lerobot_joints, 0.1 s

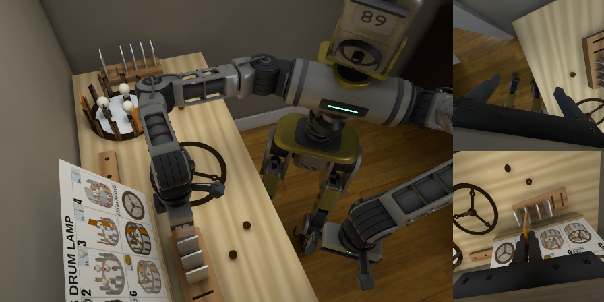R joints 94 56 -76 91 -87 107 94, 467 -315 286, 0 0 -100, 86 52 0, 5. L joints 132 8 -135 93 -43 61 -126, 441 49 247, 0 0 -100, 0 -100 0, 110. Torso joints 460. Base. Camera 729 -157 969, -57 -13 -81, -27 96 4
{"right_j1.pos": 93.8, "right_j2.pos": 56.4, "right_j3.pos": -76.3, "right_j4.pos": 91.3, "right_j5.pos": -87.4, "right_j6.pos": 106.6, "right_j7.pos": 94.3, "right_grip.pos": 4, "left_j1.pos": 132.3, "left_j2.pos": 8.3, "left_j3.pos": -134.8, "left_j4.pos": 92.9, "left_j5.pos": -42.6, "left_j6.pos": 60.9, "left_j7.pos": -125.9, "left_grip.pos": 100, "t1.pos": 459.5, "forward.pos": 0.0, "left.pos": 0.0, "turn_left.pos": 0.0}

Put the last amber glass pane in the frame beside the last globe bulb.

{"right_j1.pos": 92.6, "right_j2.pos": 67.7, "right_j3.pos": -74.8, "right_j4.pos": 100.9, "right_j5.pos": -85.4, "right_j6.pos": 107.3, "right_j7.pos": 94.8, "right_grip.pos": 0, "left_j1.pos": 132.3, "left_j2.pos": 8.3, "left_j3.pos": -134.8, "left_j4.pos": 92.9, "left_j5.pos": -42.6, "left_j6.pos": 60.9, "left_j7.pos": -125.9, "left_grip.pos": 100, "t1.pos": 459.5, "forward.pos": 0.0, "left.pos": 0.1, "turn_left.pos": 0.0}
